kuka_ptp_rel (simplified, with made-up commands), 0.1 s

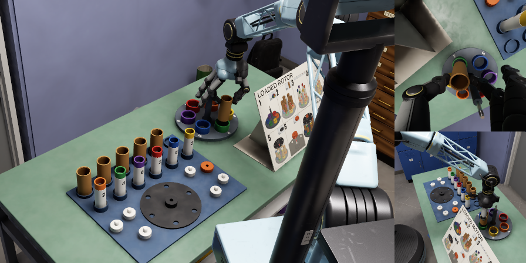R joints 15 58 22 72 -22 54 -73, 884 -40 1016, -1 1 -100, 12 99 1, 37, tips 0 -32 175, 30 98 175, 0 27 178, -30 98 175. Torso joints 666. Camera -465 525 2007, 74 -26 -62, -25 -96 10

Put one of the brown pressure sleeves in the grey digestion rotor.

PTP_REL {A1 -0.04, A2 0.00, A3 -0.08, A4 0.32, A5 -0.10, A6 -0.56, A7 0.15}
GRIP(22.0)
